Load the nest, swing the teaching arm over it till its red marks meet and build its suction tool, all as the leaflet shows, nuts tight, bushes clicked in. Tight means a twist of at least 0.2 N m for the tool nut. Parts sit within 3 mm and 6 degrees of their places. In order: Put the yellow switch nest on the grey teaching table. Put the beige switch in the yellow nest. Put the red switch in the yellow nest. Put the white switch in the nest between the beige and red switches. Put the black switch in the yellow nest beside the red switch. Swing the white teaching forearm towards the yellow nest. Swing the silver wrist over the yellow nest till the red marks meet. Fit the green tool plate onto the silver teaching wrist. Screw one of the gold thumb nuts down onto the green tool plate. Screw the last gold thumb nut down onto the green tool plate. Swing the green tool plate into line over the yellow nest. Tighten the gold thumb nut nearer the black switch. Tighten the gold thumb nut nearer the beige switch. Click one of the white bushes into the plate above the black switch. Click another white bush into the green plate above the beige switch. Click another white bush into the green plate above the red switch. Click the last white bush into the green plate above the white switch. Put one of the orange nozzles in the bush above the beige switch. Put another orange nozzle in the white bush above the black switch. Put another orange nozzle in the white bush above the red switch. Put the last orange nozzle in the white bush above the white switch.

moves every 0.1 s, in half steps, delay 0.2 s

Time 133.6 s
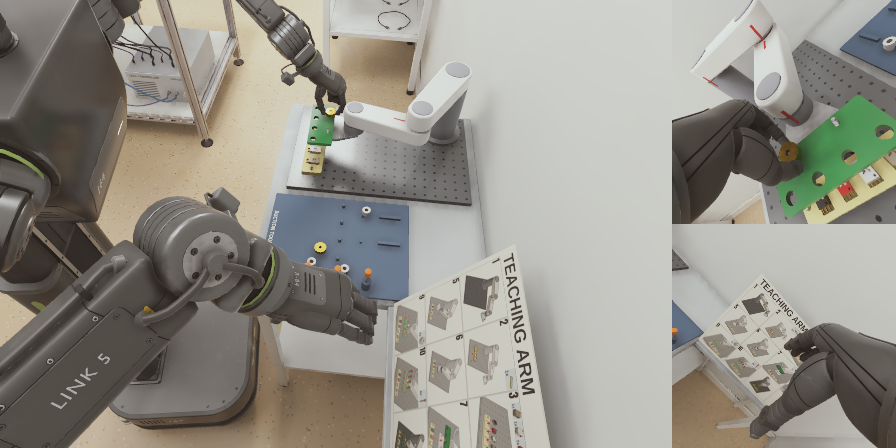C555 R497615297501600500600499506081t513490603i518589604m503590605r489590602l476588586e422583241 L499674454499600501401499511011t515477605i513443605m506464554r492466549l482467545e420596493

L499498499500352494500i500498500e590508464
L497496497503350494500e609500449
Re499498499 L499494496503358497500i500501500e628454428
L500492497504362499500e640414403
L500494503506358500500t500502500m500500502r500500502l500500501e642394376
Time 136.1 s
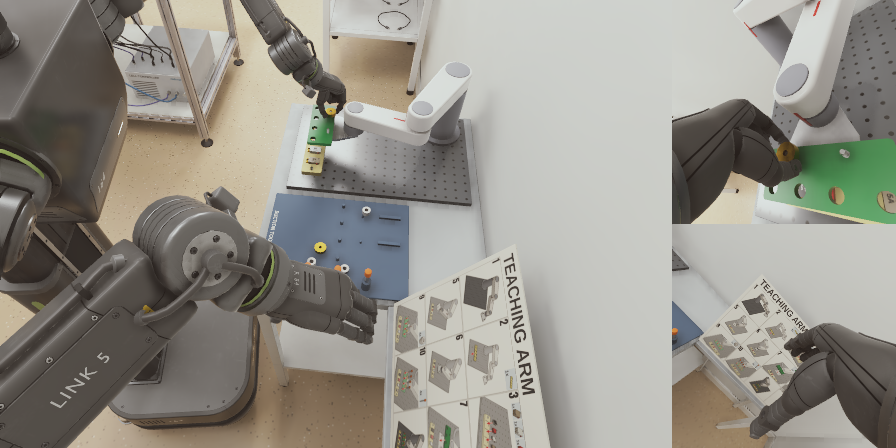C555 R497615297501600500600499506081t513490603i518589604m503590605r489590602l476588586e422583241 L499675453496600499407496463010t513475604i512443605m506463556r492467551l482467546e429592489

Re500498500 L500498506499502493500t499500500i500498500e481522507
L500498503500432497500t498500500
L499498501499382499500
L500496497500354497500t499500499i500499500e580516468
L500496497502350496500e603504454
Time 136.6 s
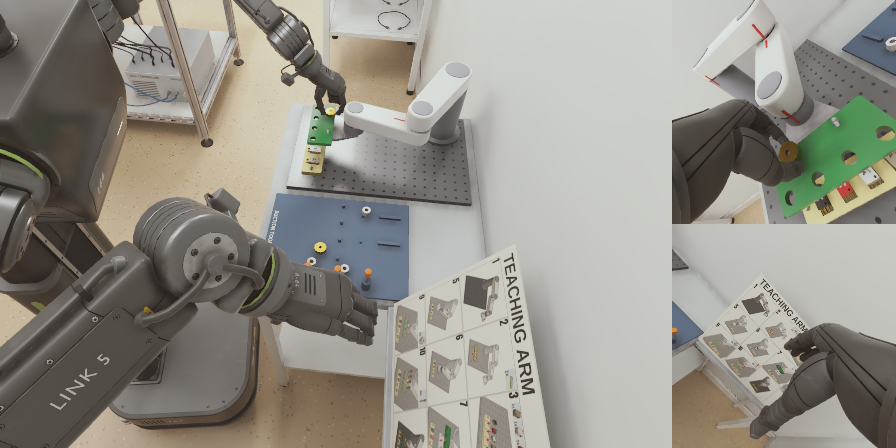C555 R497615297501600500600499506081t513490603i518589604m503590605r489590602l476588586e422583241 L499675454499600500400499507012t514477605i512442605m506463557r492467551l482467546e420598493

Re503504500 L500496494504360496500i500501500e617476438
L499494496504370499500t501499499e629432415
L499492501506366500500e636400390
L498492507507360502500t500501501i501500500m499500506r500499504l500501504e627402376
L497492508508390500500i500503500e590432400
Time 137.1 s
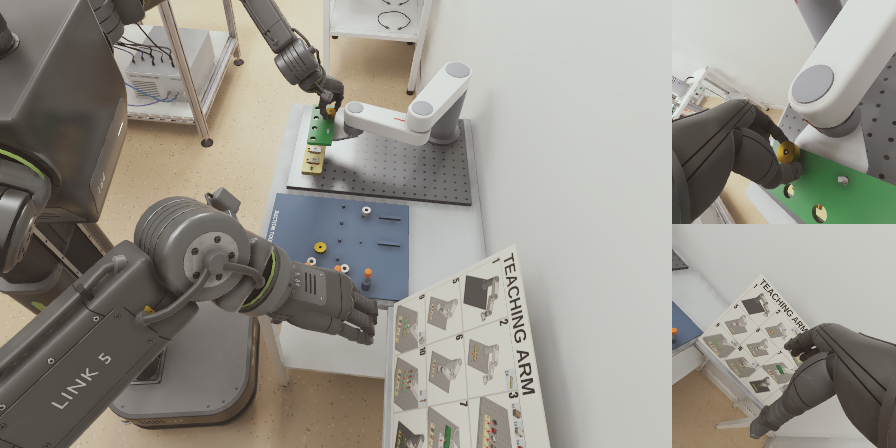C555 R497615297501600500600499506081t513490603i518589604m503590605r489590602l476588586e422583241 L499675453499600497442497419013t513478604i512440605m506463557r492467552l482467546e438596484

L497496506507440499500t500496500i501507499m500500503r500499502l500500502e550462439
L497498503504516499500t501490497i501512497m500500497r500500498l501499498
L496498501500582500500t501488497i501512497m500500497
L496498498499628501500m500500497r500500498e435492565
L496498498499650501500m500500497r500500498l500500498e397528598
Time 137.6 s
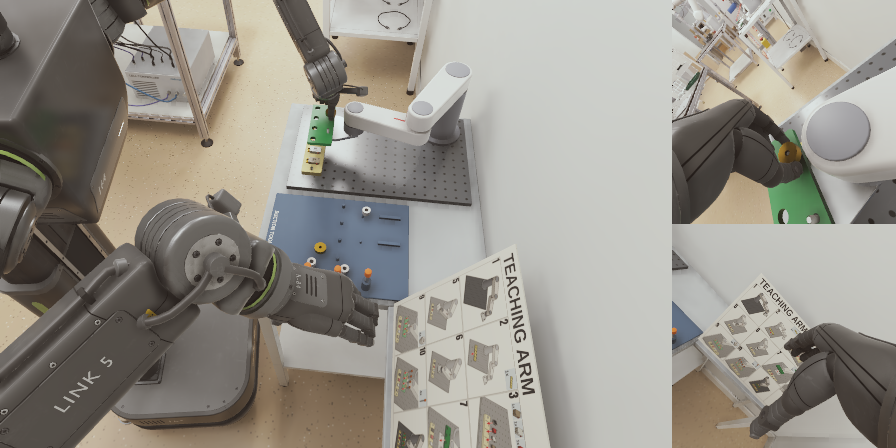C555 R497615297501600500600499506081t513490603i518589604m503590605r489590602l476588586e422584241 L499675453500600500500500400012t513478604i513443605m505463562r492466555l482467549e454583468

L496498498499658499500t499489497r500500498e361564616
L497496503499660499500t498490497m500500497r500500498l500500498e346584608
L500494506499656496500e352580586
L500494508499652496500t499492498r500500498l500500499e384560555
L501494507499618493500t500496499i501505499r500500499
